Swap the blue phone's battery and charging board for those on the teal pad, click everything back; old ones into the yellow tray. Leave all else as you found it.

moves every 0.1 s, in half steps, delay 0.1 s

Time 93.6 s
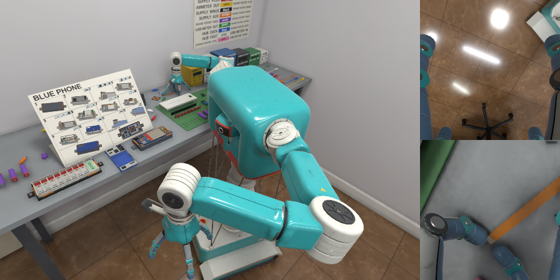C538 R455683596499600499448500585013t500487610i591500613m500514611r408500611e527635600 L489645327499600500464500593126t500573623i573500623m500427623r427500623e560603314

R500466497t500499501i503500498
R495452481502498499500i504500496r498500499
R490444462500492500500r498500498
R481448438500484500500i504500497
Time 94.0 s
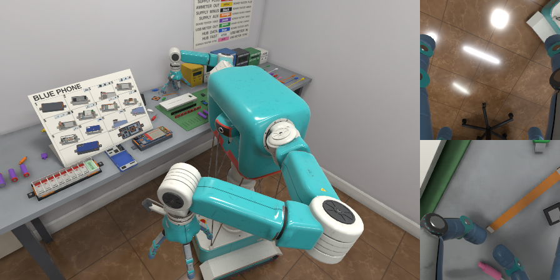C538 R454677595501600501447500585014t500486611i592500612m500514611r406500610e525632601 L489645327499600500464500593126t500573623i573500623m500427623r427500623e560603314

R476460422500476500500
R475472420500470500500
R476480429499466498500
R479486432499464498500
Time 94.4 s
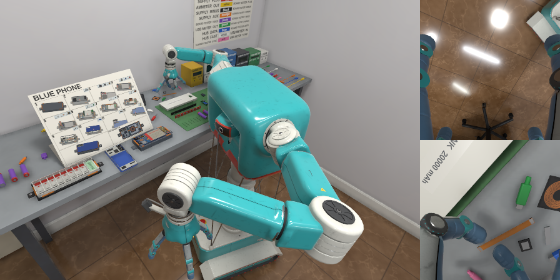C538 R450669580501600501434500575014t500486611i596500609m500514611r404500609e517628602 L489645327499600500464500593126t500573623i573500623m500427623r427500623e560603314

R478488428498466501500
R479492417498470501500
R483494406500476500500e433456490
R496496398498480501500e439448488
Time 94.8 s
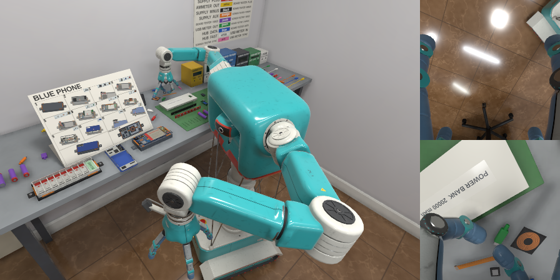C538 R444667561501600501416500554014t500486611i596500609m500514611r404500608e505623601 L489645327499600500464500593126t500573623i573500623m500427623r427500623e560602314

R507496397498486501500
R517496397497490503500
R521496398497492503500
R524498399497494503500e434396450
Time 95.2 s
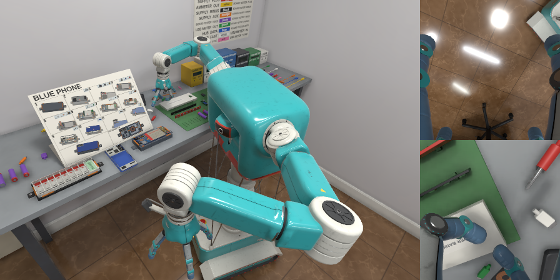C538 R446666539500600501411500545014t500486611i596500609m500514611r404500608e491610597 L489645327499600500464500593126t500573623i573500623m500427623r427500623e560603314

R523496397497496503500e433368426
R521496398496504501500e437366402
R520500400494516502500
R514502409493526503500
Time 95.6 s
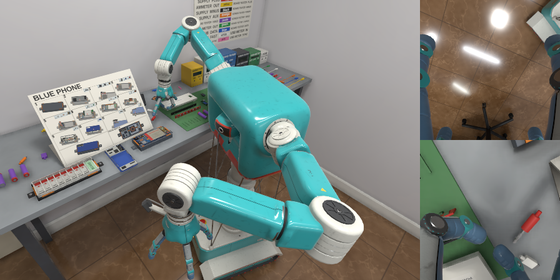C538 R451666517499600500411499546014t500486611i596500609m500514611r404500608e476584581 L489645327499600500464500593126t500573623i573500623m500427623r427500623e560602314

R515502419493532503500e460450412
R514504428491534502500e463480432
R510506433491532502500e463498445
R507512438494526502500e462510449
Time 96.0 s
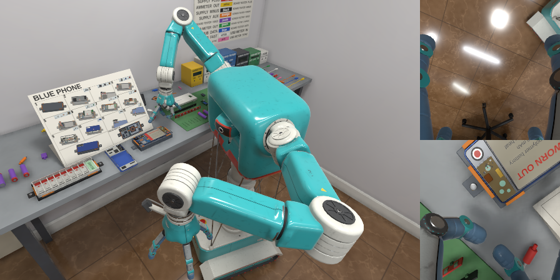C538 R454668500496600496425499566014t500486611i596500609m500514611r404500608e467572561 L489645327499600500464500593126t500573623i573500623m500427623r427500623e560602314

R503520443494518502500e463510448
R502524460494508502500e472510456
R501522479497502503500e479514473
R501514492e486514488
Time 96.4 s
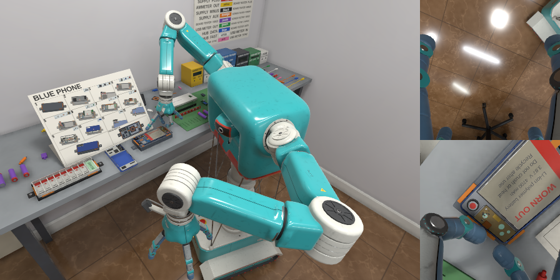C538 R454673490494600494432500574014t500486611i596500609m500514611r404500608e460573550 L489645327499600500464500593126t500573623i573500623m500427623r427500623e560603314

hold
hold
hold
R503502500498500501500
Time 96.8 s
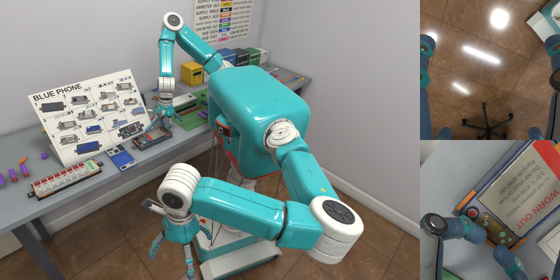C538 R454674489493600494432500574014t500486611i596500609m500514611r404500608e458575549 L489645327499600500464500593126t500573623i573500623m500427623r427500623e560602314

R503508500e493512501
R504512502e491516502
R503510500498500501500e493514503
R503508500e494510499
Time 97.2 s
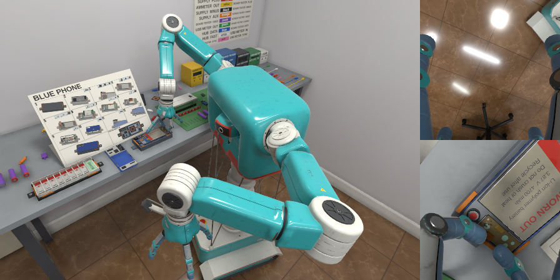C538 R455677489493600493432500574014t500486611i596500609m500514611r404500608e457577549 L489645327499600500464500593126t500573623i573500623m500427623r427500623e560603314

R503508500e493512501
R501508502e493512501
R500506500e494510499
Re496506498
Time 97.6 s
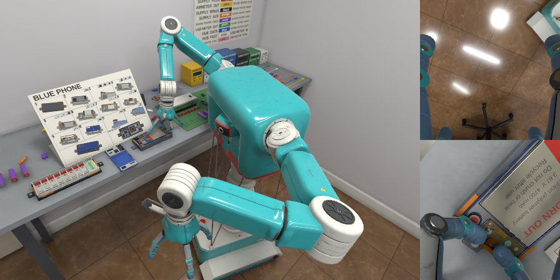C538 R455678489493599492432501574014t500486611i596500609m500513610r404500608e456579549 L489645327499600500464500593126t500573623i573500623m500427623r427500623e560602314

Rm500501501
Rt500499501
Rt500503501m500497501
Rt500504501m500496501
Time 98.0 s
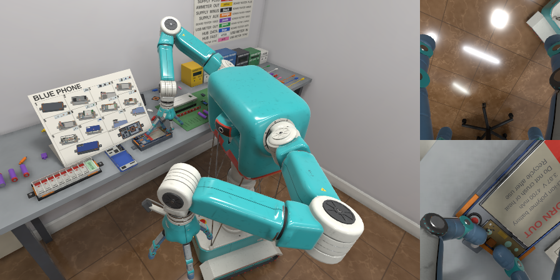C538 R455678489492599492432500574014t500487610i596500609m500514610r404500608e455580549 L489645327499600500464500593126t500573623i573500623m500427623r427500623e560602314

hold
Rt500504501m500496501
Rt500504501m500496501
Rt500504501m500501501
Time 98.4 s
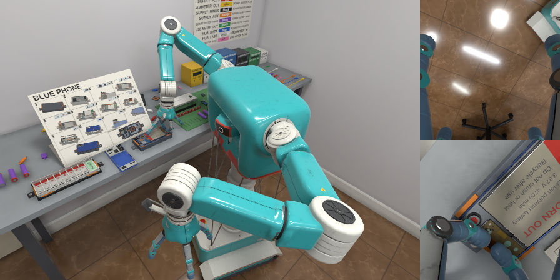C538 R455678489492599493432500574005t500492611i596500609m500510611r404500608e455580549 L489645327499600500464500593126t500573623i573500623m500427623r427500623e560602314

Rt500502498m500496497
Rt500502497i498500502m500494496r502500502
Rt500503498i497500502m500492496
R501500502m500493497r503500502
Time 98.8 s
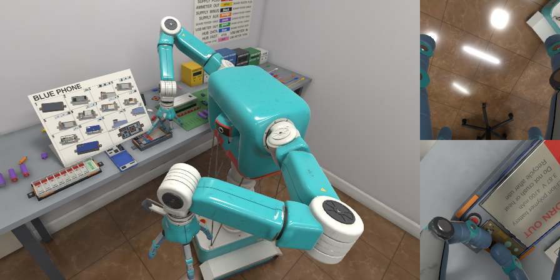C538 R455678489492599492432500574005t500492610i596500609m500510610r404500609e455580549 L489645327499600500464500593126t500573623i573500623m500427623r427500623e560602314

R501498502i498500502r504500503
R501498502t500503498i497500502
R501498502
hold
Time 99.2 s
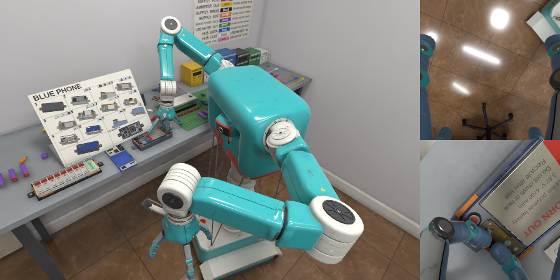C538 R455678489492599492432500574004t500492611i592500612m500510611r408500612e455579550 L489645327499600500464500593126t500573623i573500623m500427623r427500623e560602314

hold
R501496502
hold
Rt500504497r501500501
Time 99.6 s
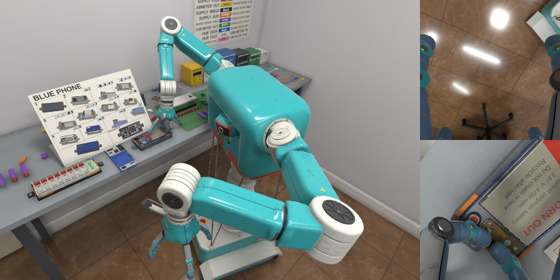C538 R455678489493599492432501574004t500492611i590500613m500509611r409500612e455579550 L489645327499600500464500593126t500573623i573500623m500427623r427500623e560602314

Ri500500501m500493495
R500496500t500505496i499500501m500492494r502500502
hold
R500494500t500506495m500490493r503500502
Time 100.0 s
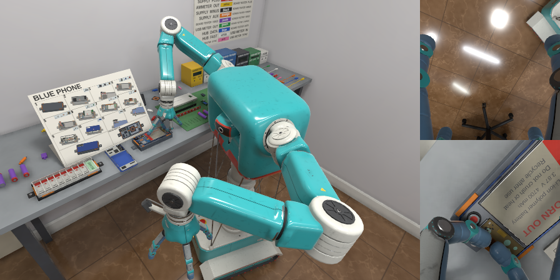C538 R455678489493599493432501574004t500492611i590500614m500509611r410500613e456579550 L489645327499600500464500593126t500573623i573500623m500427623r427500623e560602314

Rt500507495i497500502r503500502
Rt500508494m500489492r503500502
R503496500
Ri497500502m500487490r502500502
Rt500509493r503500502
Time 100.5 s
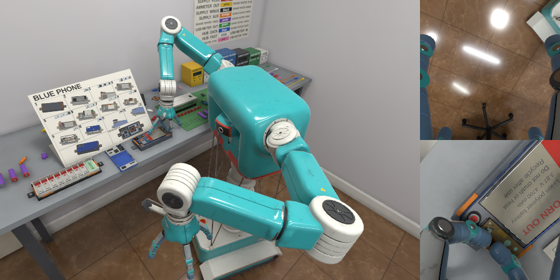C538 R455677489493599492432501574004t500492611i587500616m500509611r413500616e456579550 L489645327499600500464500593126t500573623i573500623m500427623r427500623e560602314

Ri497500502m500486489
R501496502t500510492m500485488r500500499
R501494502i497500502m500484487r501500500
R500492500t500511491r502500501
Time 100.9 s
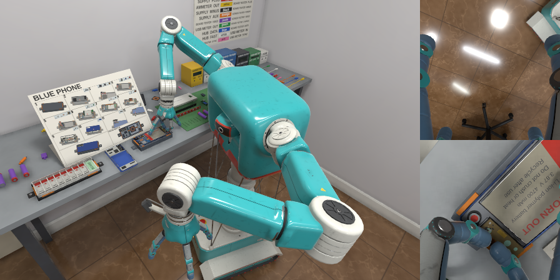C538 R455677489493599492432501574004t500492611i584500618m500509611r416500617e456579550 L489645327499600500464500593126t500573623i573500623m500427623r427500623e560602314

R500490500t500511490i498500501m500483486r503500502
R500486500
R503482500t500512489i498500501m500481484r503500502
R503482500t500513489i497500501r503500502
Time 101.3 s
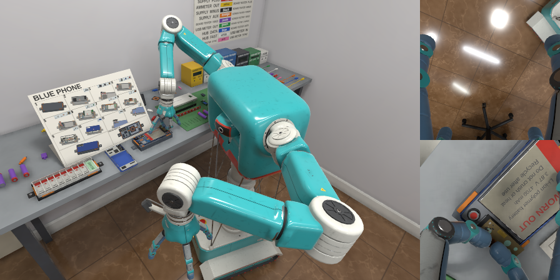C538 R455675489493599492432501574004t500492611i582500619m500509611r418500619e457578551 L489645327499600500464500593126t500573623i573500623m500427623r427500623e560602314

R503488500t500513488m500480482r503500502
R501494502t500514488i497500501r503500501
Rt500514487i498500501m500479481
hold
R500494500t500513488i498500501m500480482r502500501
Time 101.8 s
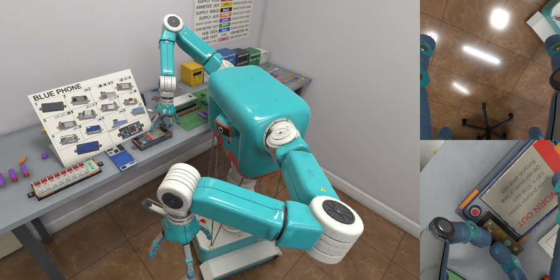C538 R455673489493599492432501574004t500492611i578500620m500510611r422500621e458578552 L489645327499600500464500593126t500573623i573500623m500427623r427500623e560602314

R498482501t500510491i497500501m500484487r502500501
R498468507503498500500t500508493m500487490
R493452526504490499500t500507495m500490493
R488444548506482498500t500505496m500491494e536506571
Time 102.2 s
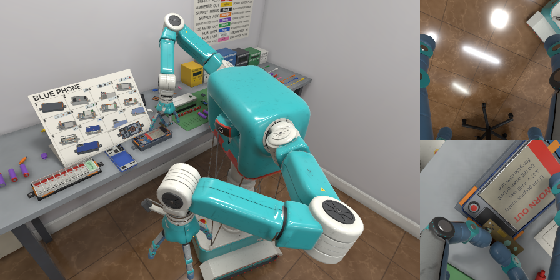C538 R454670490493599493432500573004t500492611i575500621m500509611r424500621e459576554 L489645327499600500464500593126t500573623i573500623m500427623r427500623e560602314

R485450574507474497500m500493495e545524592
R483462593507470497500t500504497i501500500m500494496
R479470599507466497500i503500499r498500499
R478476597507464497500t500503497i504500499m500495496r497500499
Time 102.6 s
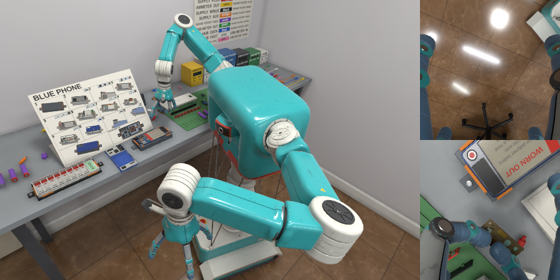C538 R451660504496600496420499560004t500492611i575500622m500509611r424500622e469581572 L489645327499600500464500593126t500573623i573500623m500427623r427500623e560603314

R477480596507464497500i505500498m500495497r495500498
R474482595505464496500t500503498i505500498r495500498
R468486597503466497500i504500498m500496497r496500498
R464486598504470499500i504500498r497500498
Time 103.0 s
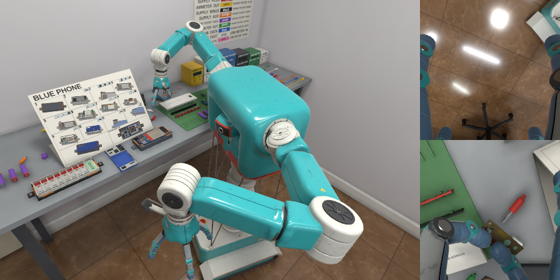C538 R446656525499600499407500537004t500492611i580500620m500509611r420500620e481592588 L489645327499600500464500593126t500573623i573500623m500427623r427500623e560603314

R459488597503474500500i503500498r497500498e539536530
R457488593501478502500r497500498e532526521
R461492583503482500500
R467492568503486500500t500502498i502500499r498500499
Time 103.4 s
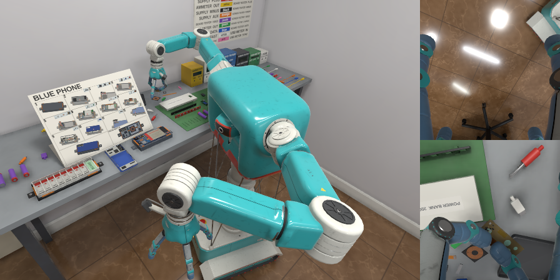C538 R437653546500600499402500518004t500492611i584500618m500510611r416500618e490601595 L489645327499600500464500593126t500573623i573500623m500427623r427500623e560602314

R475494548501490502500
R482496532501494502500r499500499
R491496518
Ri501500499
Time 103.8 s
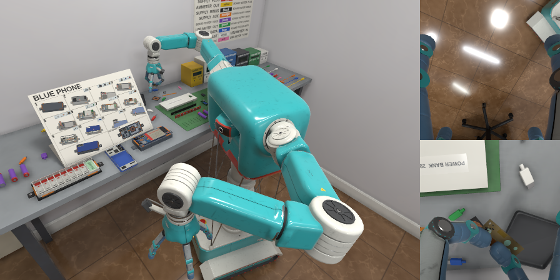C538 R431653557500600500400500510004t500492611i586500617m500510611r414500617e492603597 L489645327499600500464500593126t500573623i573500623m500427623r427500623e560602314

hold
hold
hold
R501498502
R498498504500502500500
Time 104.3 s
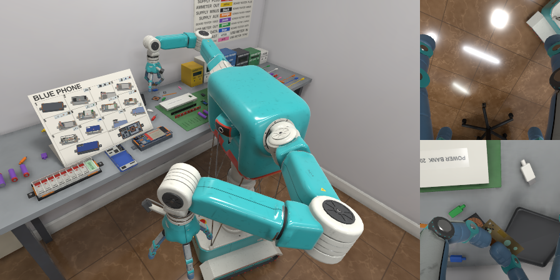C538 R431652557499600500400499509004t500492611i587500616m500510611r414500616e492603597 L489645327499600500464500593126t500573623i573500623m500427623r427500623e560602314

R493500508500504500500
R490500510500504500500e497504500
R489500512500506500500e496512501
R487500513500506500500e493516501
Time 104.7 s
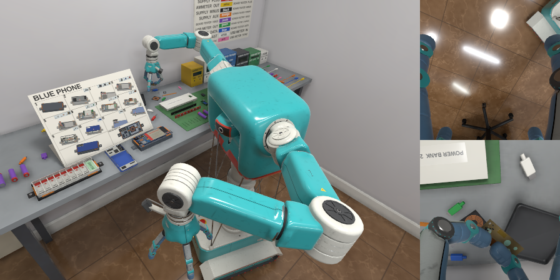C538 R429653559500600500401499512004t500492611i587500616m500510611r414500616e491603596 L489645327499600500464500593126t500573623i573500623m500427623r427500623e560602314

R484502515500506500500e492512499
R483504517500508500500e488512497
R480506516500508500500e489514499
R478508515500508500500e485516497
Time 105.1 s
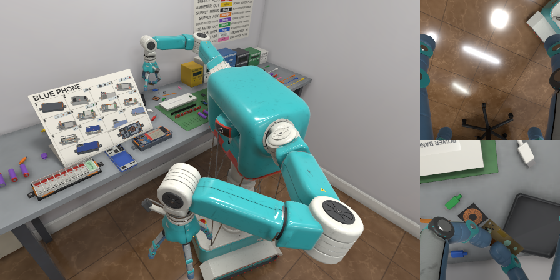C538 R425654562500600500402500517004t500492611i587500616m500510611r414500616e490606596 L489645327499600500464500593126t500573623i573500623m500427623r427500623e560603314

R477510513500508500500e485520497
R476510509500506500500e485522497
R475510504500506500500e479516493
R474512503500506500500e479520493
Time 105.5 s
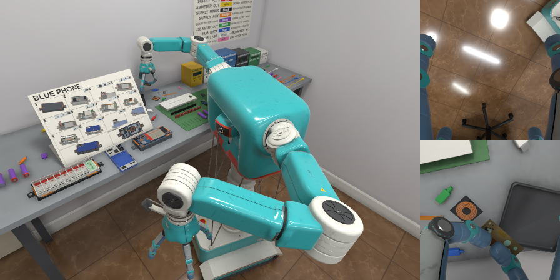C538 R421656565500600500402500522004t500492611i587500616m500509611r414500616e486610595 L489645327499600500464500593126t500573623i573500623m500427623r427500623e560603314

R474512500e475524492
R473514498500504503500e475532492
R471514493e470534488
R467514488500502500500e463536483 Le500500500
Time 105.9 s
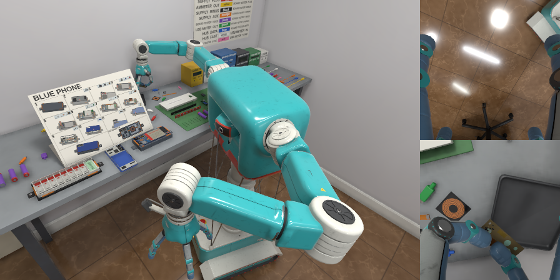C538 R415659565500600500403499526004t500492611i587500616m500509611r414500616e481615594 L489645327499600500464500593126t500573623i573500623m500427623r427500623e560602314

R463514483e460534478
R460512476e456532474
R459510468500498500500
R457504465500496500500
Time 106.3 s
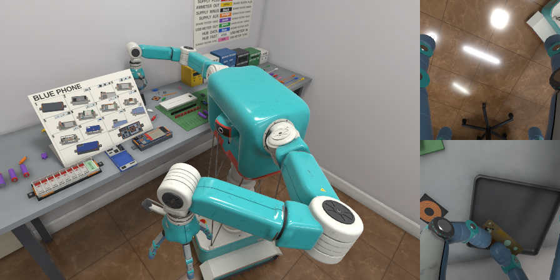C538 R405663560500600500404500526004t500492611i587500616m500509611r414500616e472622589 L489645327499600500464500593126t500573623i573500623m500427623r427500623e560603314

R457502463498496501500e455510467
R459496461498496501500e457502465
R460490460501494502500e458498464
R463486460501494502500e457494463
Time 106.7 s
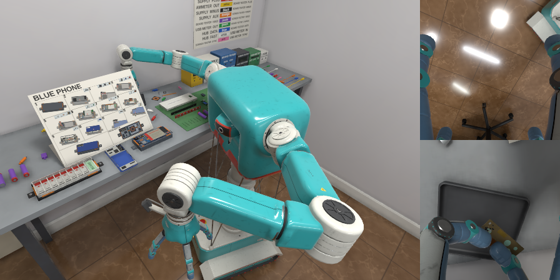C538 R396663552500600500403500523004t500492611i587500616m500509611r414500616e462625581 L489645327499600500464500593126t500573623i573500623m500427623r427500623e560602314

R466482463500494500500e465490466
R470478465e464486465
R472476468498496501500e469486468
R477476472498496501500e476486473
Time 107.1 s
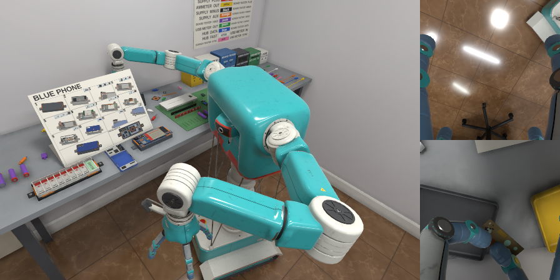C538 R389661545500600500402500520004t500492611i587500616m500509611r414500616e454623573 L489645327499600500464500593126t500573623i573500623m500427623r427500623e560602314

R481476477500496500500e481484477
R484478480e482482478
R486480483501498502500
R490484488
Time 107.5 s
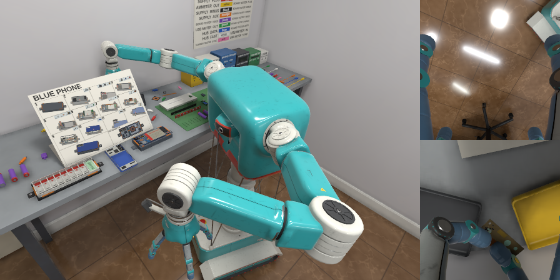C538 R384656539500600500402500517004t500492611i587500616m500509611r414500616e449619568 L489645327499600500464500593126t500573623i573500623m500427623r427500623e560602314

R495488494500498500500
R497490497
hold
hold
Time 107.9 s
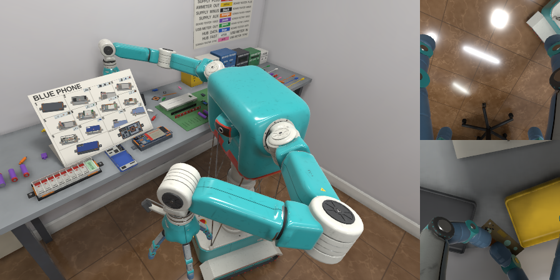C538 R383654538500600500401500516004t500492611i587500616m500509611r414500616e447618565 L489645327499600500464500593126t500573623i573500623m500427623r427500623e560602314

hold
R494502502498504501500t500502499r499500500
R486510501500508503500
R476520502500514503500i501500499m500497498r498500499
R468526502498518504500i502500499
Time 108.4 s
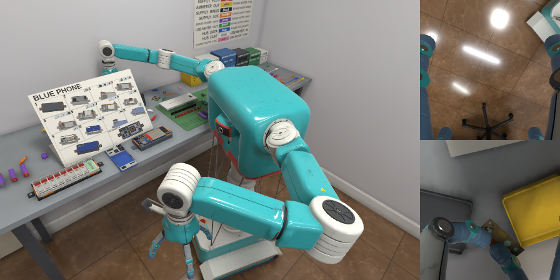C538 R381655538499600500402499519004t500492611i587500616m500509611r413500616e446619564 L489645327499600500464500593126t500573623i573500623m500427623r427500623e560602314

R463536502499520506500r498500498
R460542501499522506500i502500499r498500498
R460548498499520506500t500501499i501500499r498500498
R462550497498518504500i502500498m500498499
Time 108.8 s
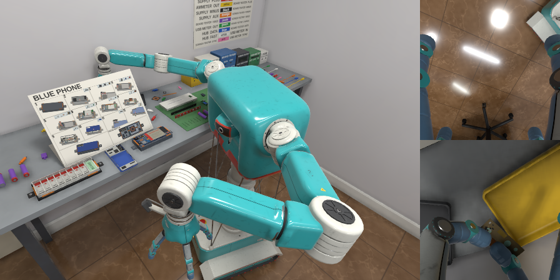C538 R372664538496600499406496535004t500492611i589500614m500509611r411500614e443622559 L489645327499600500464500593126t500573623i573500623m500427623r427500623e560602314

R468552495500516503500r498500499
R472550494500512503500
R483544495500508503500
R494538499
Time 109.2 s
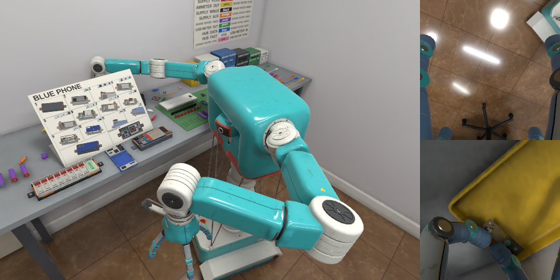C538 R365676537494600499411495545004t500492611i591500613m500509611r409500613e440626550 L489645327499600500464500593126t500573623i573500623m500427623r427500623e560602314

R501528502
R500518500
R500510500
R503506500
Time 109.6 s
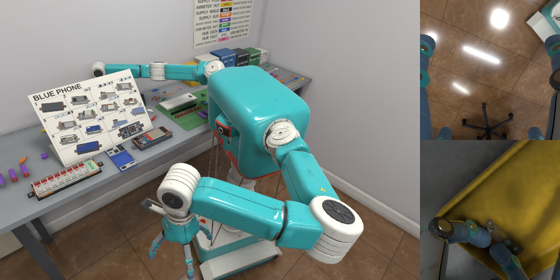C538 R364682537493600499411495546004t500492611i591500612m500509611r409500613e439629549 L489645327499600500464500593126t500573623i573500623m500427623r427500623e560602314

R503504500
R501502502
hold
R500500500
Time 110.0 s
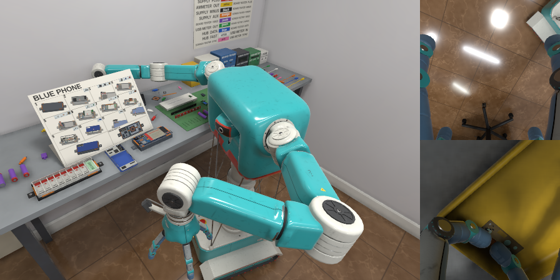C538 R364683537493600499411494546004t500492611i591500612m500509611r409500613e439630549 L489645327499600500464500593126t500573623i573500623m500427623r427500623e560602314

hold
R503500500
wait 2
Rm500498499
Rm500499500
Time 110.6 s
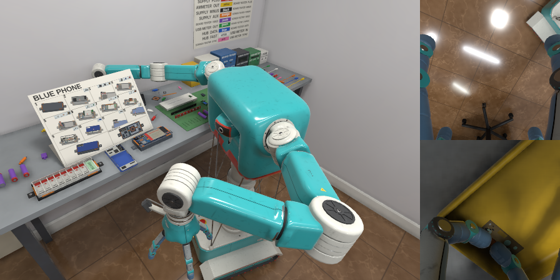C538 R365683537493600499411494546004t500492611i591500612m500510611r409500613e439630549 L489645327499600500464500593126t500573623i573500623m500427623r427500623e560602314

Rt500499500m500501500
Rt500497500m500502500
Rt500496500m500504500
Rt500495500m500505500
Rm500503500
R500498500t500497501m500502500
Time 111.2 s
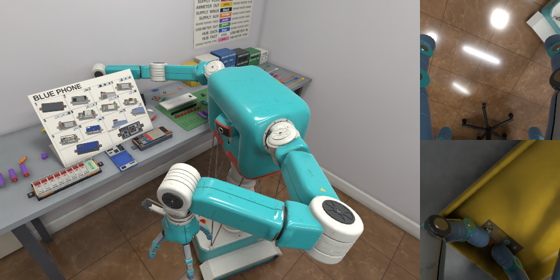C538 R365684537494600499411494546009t500490610i591500612m500512611r409500613e439630549 L489645327499600500464500593126t500573623i573500623m500427623r427500623e560602314

R500498500500500500500t500498501
R500492500t500498501
R501486502t500493501i501500499m500504500r499500499
R501482502t500486501i503500498m500512500r497500498
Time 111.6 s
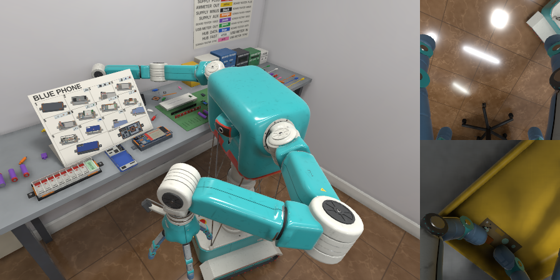C538 R364683537494600500411495546015t500486611i591500612m500514611r409500613e439630548 L489645327499600500464500593126t500573623i573500623m500427623r427500623e560602314

R503480500t500483501i504500497m500517501r496500497
R503484500t500488501r496500497
R501488502i502500498
Rr499500499
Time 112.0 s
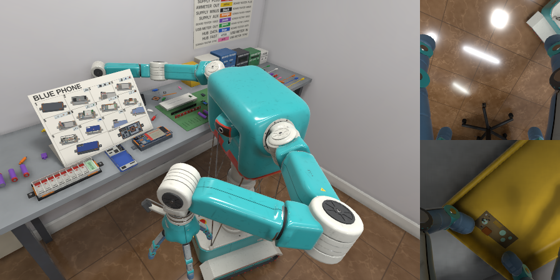C538 R365680537494600500411495546044t500470612i595500610m500528612r405500610e439629549 L489645327499600500464500593126t500573623i573500623m500427623r427500623e560602314

Rr499500499
R504496499500502500500
R510496497499504498500
R516498495499508498500e508498519
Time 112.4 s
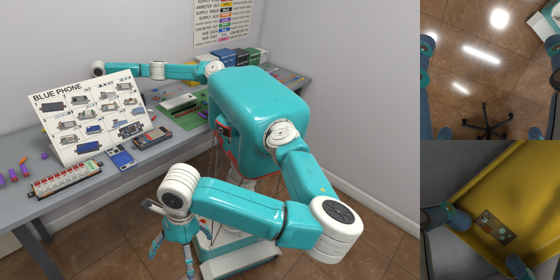C538 R365680537494600500411495546050t500469612i596500609m500532612r405500610e439629549 L489645327499600500464500593126t500573623i573500623m500427623r427500623e560602314

R523498494499510498500
R529498492497512497500
R534498491496514495500
R535498492497516497500
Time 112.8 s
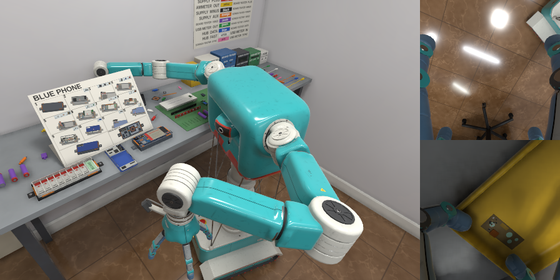C538 R369680535495600499415496552049t500469612i596500609m500532612r405500610e442629554 L489645327499600500464500593126t500573623i573500623m500427623r427500623e560603314

R533496494497514497500
R532496495497514497500t500499500
R532498495497512497500
R529498497497510497500
